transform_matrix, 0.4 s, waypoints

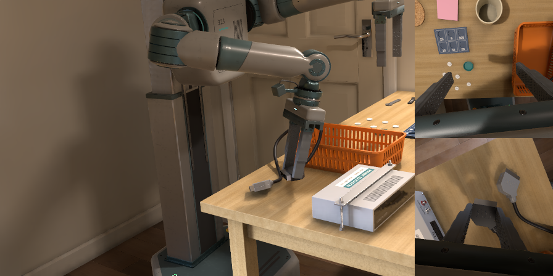R 570 -465 67, -17 -20 -97, -77 63 0, 46. L 669 -22 259, 0 0 -100, 0 -100 0, 128. Camera 1199 -1677 594, -56 77 -30, 82 56 -10
right matrix: -0.613 -0.773 -0.166 0.570 -0.746 0.635 -0.201 -0.465 0.260 0.001 -0.966 0.067; gripper: 0.046
left matrix: 1.000 0.000 -0.003 0.669 0.000 -1.000 0.002 -0.022 -0.003 -0.002 -1.000 0.259; gripper: 0.128

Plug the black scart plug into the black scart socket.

right matrix: -0.297 -0.951 -0.082 0.578 -0.919 0.308 -0.246 -0.464 0.259 0.002 -0.966 0.067; gripper: 0.036
left matrix: 1.000 0.000 -0.002 0.668 0.000 -1.000 0.001 -0.022 -0.002 -0.001 -1.000 0.259
